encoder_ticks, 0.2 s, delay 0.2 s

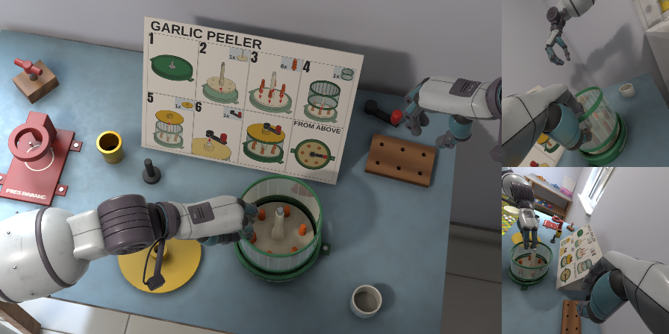R joints 69 74 -57 91 109 -65 -51, 646 -473 301, 0 1 -100, 51 86 0, 25, tips 21 36 153, 30 81 155, 6 81 154. L joints 37 27 -60 118 27 -47 10, 481 -169 116, 17 -31 -94, -47 81 -35, 0, tips 21 -46 153, 31 -64 155, 6 -67 154. Torso joints 544. Camera 33 -260 1387, 42 7 -91, 16 -99 0
2834,2889,1398,3087,3294,1305,1469,25,21,36,153,30,81,155,6,81,154,2466,2351,1364,3390,2354,1510,2165,0,21,-46,153,31,-64,155,6,-67,154,544

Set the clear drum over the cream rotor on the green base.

2833,2888,1398,3086,3294,1305,1469,25,22,36,153,30,81,154,6,81,155,2462,2350,1361,3374,2358,1525,2160,0,24,-67,145,29,-52,150,6,-60,151,544
